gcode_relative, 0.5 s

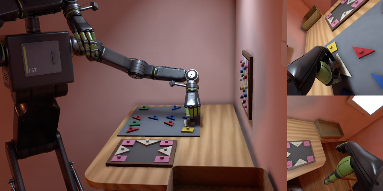R 420 75 1197, 0 0 -100, 100 0 0, 96, tips 15 -12 123, 21 106 124, 4 106 125, -13 107 122, -28 104 102. L 373 599 809, -1 0 -100, -72 70 1, 14, tips 17 -26 107, 17 -67 108, 7 -44 74, -10 -40 66, -21 -40 59. Base. Camera 1556 -438 1311, -81 54 -23, 56 83 -6

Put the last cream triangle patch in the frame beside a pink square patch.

T2 G91 G1 X-0.2 Y-0.6 Z-12.4 A0.0 B0.0 C0.0 S3.8
T2 M100 (thumb) 0.6 -3.7 0.1
T2 M100 (index) 1.2 7.8 0.1
